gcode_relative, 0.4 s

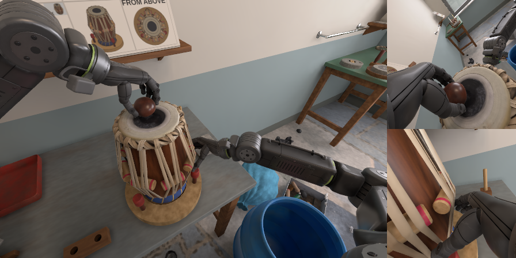R 466 -85 848, -11 81 -57, 99 14 1, 81, tips 13 -11 103, 18 89 104, 3 90 105, -10 90 102, -24 88 85. L 462 12 1073, 7 -12 -99, -50 86 -14, 42, tips 14 -13 105, 17 -66 105, 3 -68 105, -11 -62 102, -23 -62 92. Base. Head -14 43. Camera 133 -21 1291, 71 -18 -68, -24 -97 0

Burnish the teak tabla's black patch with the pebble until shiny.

T1 G91 G1 X-0.4 Y0.1 Z0.3
T2 G91 G1 X-15.9 Y25.0 Z-0.1 A0.0 B0.0 C0.0 S26.7
T2 M100 (thumb) -1.5 0.4 0.2
